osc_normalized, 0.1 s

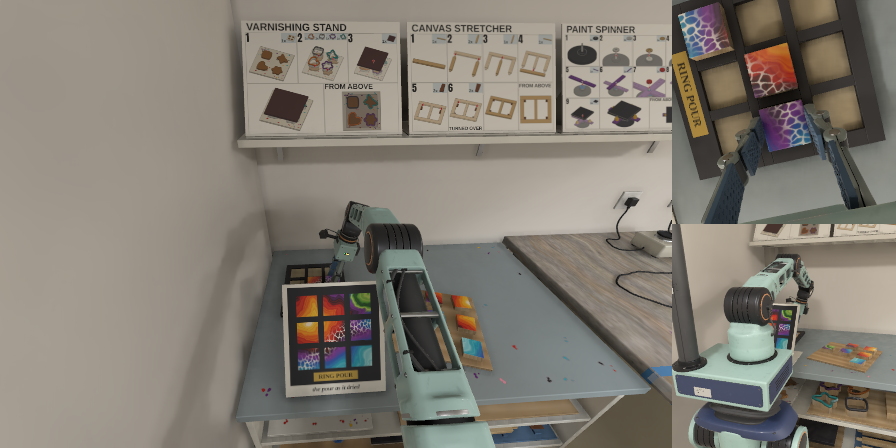R 712 74 920, 0 28 -96, 100 -1 0, 51. Base. Camera 9 127 1585, 85 -8 -52, -9 -100 0

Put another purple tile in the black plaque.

[0.000, 0.000, 0.000, 0.000, 0.000, 0.000, 0.41, 0.000, 0.000, 0.000]
